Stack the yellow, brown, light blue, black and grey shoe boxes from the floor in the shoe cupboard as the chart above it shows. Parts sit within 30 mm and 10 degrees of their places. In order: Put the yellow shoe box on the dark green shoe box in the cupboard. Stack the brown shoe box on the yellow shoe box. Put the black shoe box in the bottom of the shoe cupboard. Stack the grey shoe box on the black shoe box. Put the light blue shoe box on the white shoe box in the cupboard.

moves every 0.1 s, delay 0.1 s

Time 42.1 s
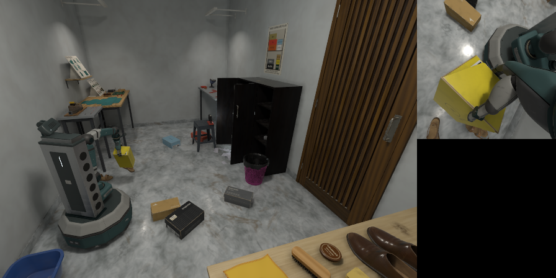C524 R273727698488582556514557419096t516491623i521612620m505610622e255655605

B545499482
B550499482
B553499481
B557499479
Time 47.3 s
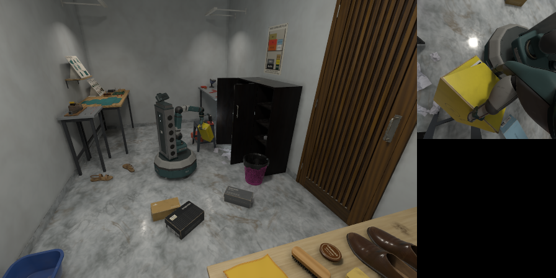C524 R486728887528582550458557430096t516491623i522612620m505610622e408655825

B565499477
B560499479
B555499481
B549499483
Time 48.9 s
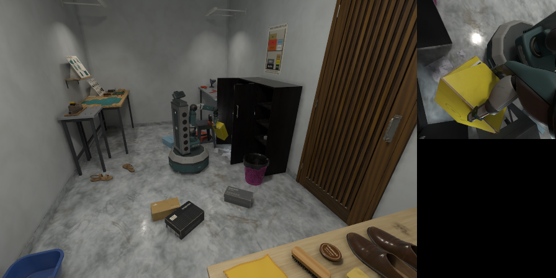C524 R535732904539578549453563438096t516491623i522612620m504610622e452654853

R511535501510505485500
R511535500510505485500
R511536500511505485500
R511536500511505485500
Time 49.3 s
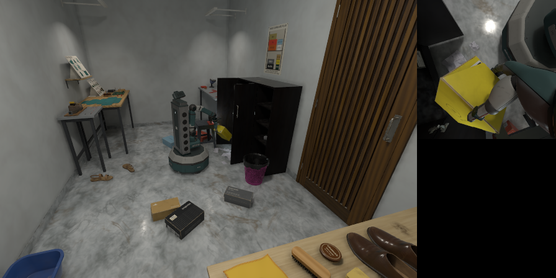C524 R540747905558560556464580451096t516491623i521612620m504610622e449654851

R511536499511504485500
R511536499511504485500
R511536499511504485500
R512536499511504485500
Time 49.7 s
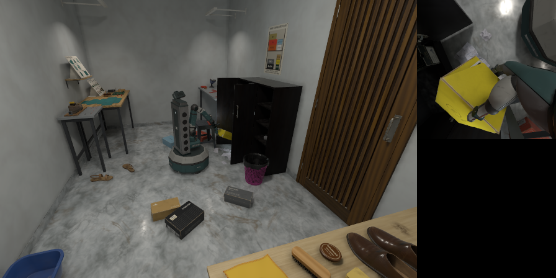C524 R546762906572537559481592466096t516491623i521612620m504610622e455655855

R512536499512504485500
R512537499512504485500
R512536499511504485500
R511532499510503487500t498527501
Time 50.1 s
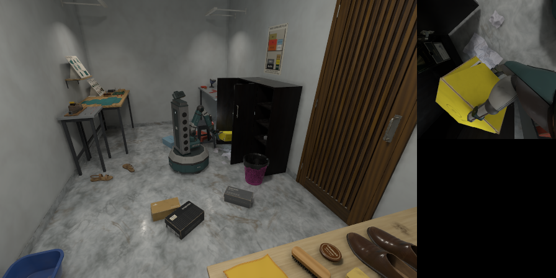C524 R552777906581511558500598482096t516491623i521612620m504610622e473661865

R509526499509503489500
R507519499507502492500
R504512499505501494500
R502506500
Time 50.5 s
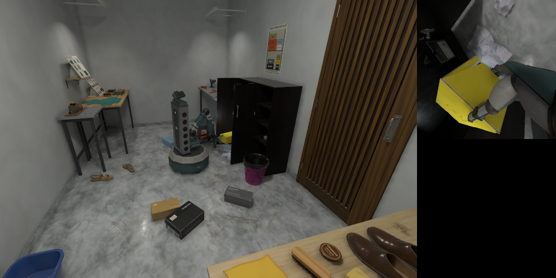C524 R555786905583494556512599492096t515491623i522612620m504610622e492673874

R501502500502500498500
R501500500
R501499500501500498500
R500499500
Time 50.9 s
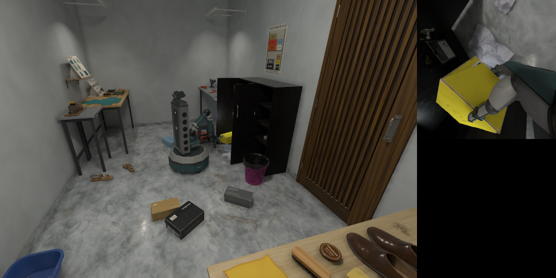C524 R556788905583492555514599493096t515491623i522612620m504610622e495676875

hold
hold
hold
hold
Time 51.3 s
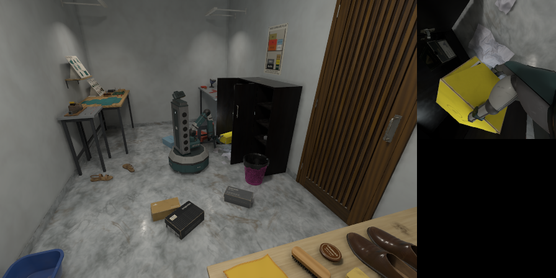C524 R556788905583492555514599493096t515491623i522612620m504610622e495676875

hold
R500499501
hold
hold
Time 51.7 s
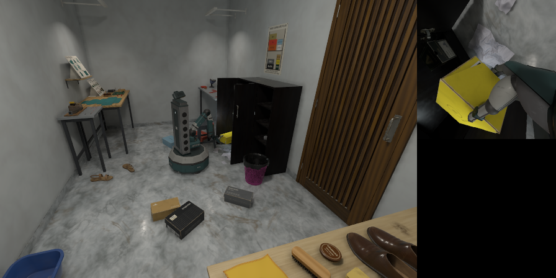C524 R556788905583492555514599493096t515491623i522612620m504610622e495676875

R500499501
hold
R502499497501501498500
R511501481501505499500
R521504464501510499500
R525506454501512499500t500527501i498464505m501484502
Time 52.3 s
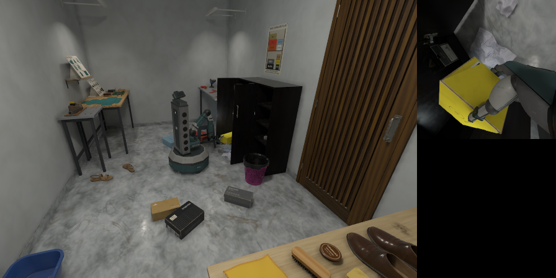C524 R559788900586492551514599493096t514491623i522612620m504610622e496677874

R524506451501513499500
R522506449501513499500
R521506449501513499500
R525507455501511499500
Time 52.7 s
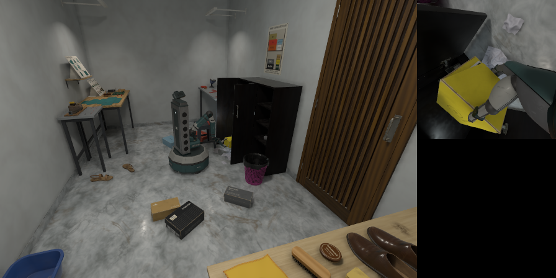C524 R569791879594492534512599490096t514491623i521612620m504610622e503679865

R532507466501509499500
R539507484
R544505501t501527501i499465506
R546503509
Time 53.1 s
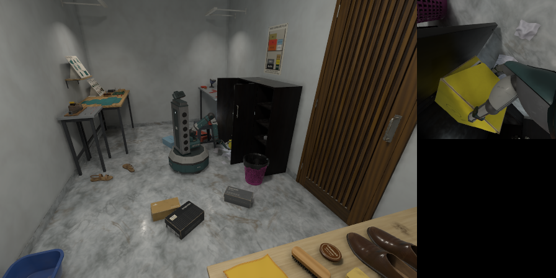C524 R587795868597492524511599489096t515491623i521612620m504610622e510685859

R546500512
R546499513500499499500
R547499513500499499500
R547499513
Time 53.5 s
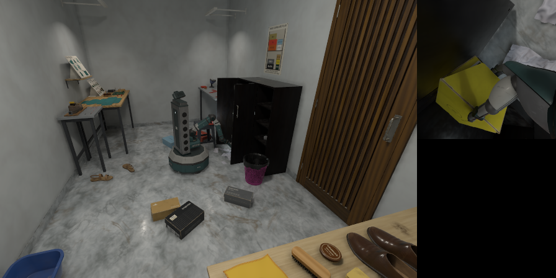C524 R604795872596492525510599489096t515491623i522612620m505610622e513690860

R546498514501499498500
R545499515
R544499515500499499500
R541500515500499499500
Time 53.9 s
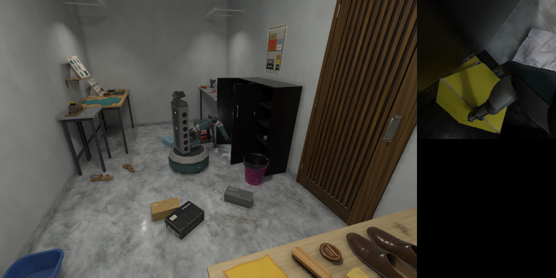C524 R624795878596492526511599490096t515491623i522612620m505610622e518698861

R536500514
R528503512501499498500
R520505509
R510508506
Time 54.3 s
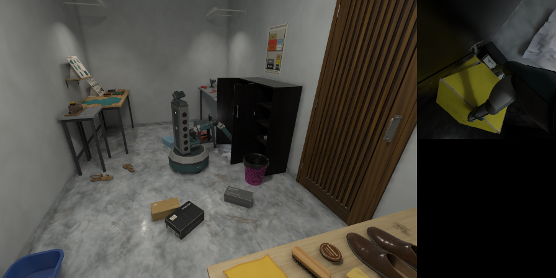C524 R638797882596492527511599490096t515491623i522612620m505610622e523708863

R503508504499499500500t500520502i498473506m500488502
R500506502t500507501i499491503m500496501
Rt499499500i500501499m500501499
Rt499498500i501504498m500504498
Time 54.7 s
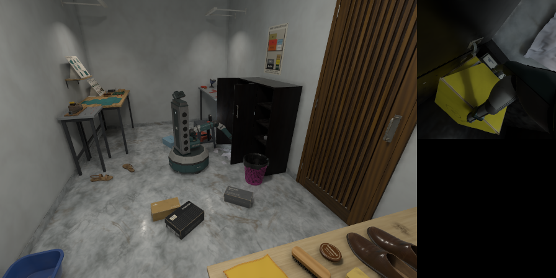C524 R640799884596492528512599489096t516489623i521612620m504610622e524713864

Rt499497499i500505496m500506496
Rt499488494i500516487m500514490
Rt500480486i500512491m500511492
Rt500484489i500505497m500505497
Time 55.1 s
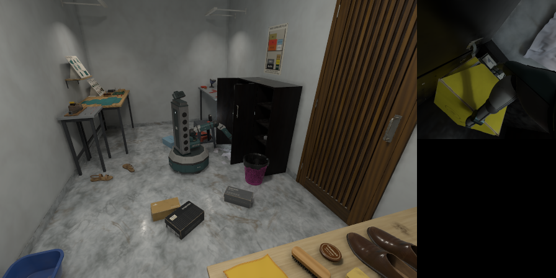C524 R640800884596492528511599489096t515479619i521623612m504621615e524713864

Rt497495496i500496504
Rt499500500i500496504
hold
Rt501502501
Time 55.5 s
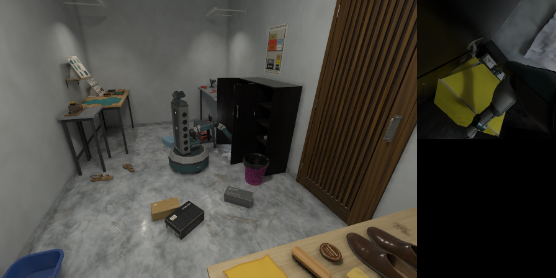C524 R640799884596492528511599489096t514470613i521623613m504623614e524713864

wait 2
R488500496
R476497494
R476483498501500497500
R482471504501499495500
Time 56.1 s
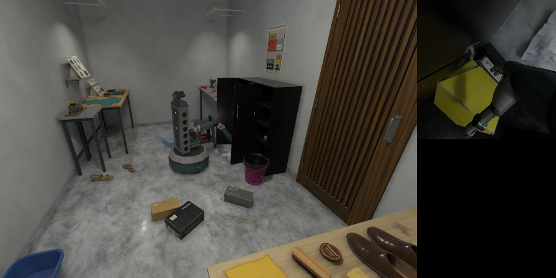C524 R635799882596492528511599489096t515471613i521623614m504623614e523709863

R494468508501499495500
R506472510501499496500
R514484509
R518494507
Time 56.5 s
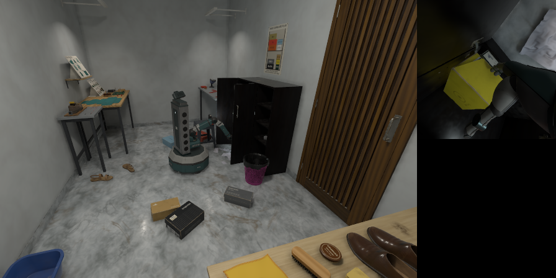C524 R631787885595485529518598491096t515471613i521623614m504623614e519700864

R521499507
R521500507
R520500506500500500500
R515499504m500500501
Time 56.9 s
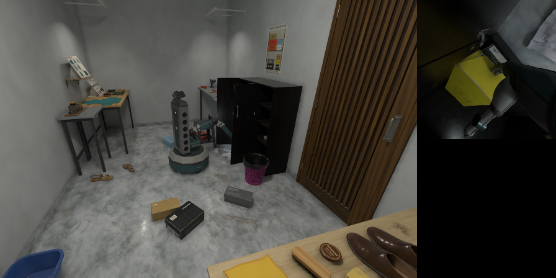C524 R640785888594485530518598491096t515471613i521623614m504623614e521705865

R490495497499500501500
R463491489499500503500
R451486485499501505500
R451486485499501506500
